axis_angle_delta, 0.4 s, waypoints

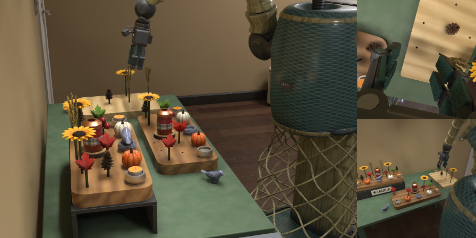R 539 -533 240, 19 -9 -98, -42 -91 0, 60. Camera 1636 1153 746, -58 -73 -35, -78 62 0

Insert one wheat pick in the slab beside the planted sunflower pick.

position: -3.0 -7.9 1.6; rotation: 0.30 0.92 -0.25 1.8; gripper: 5.6
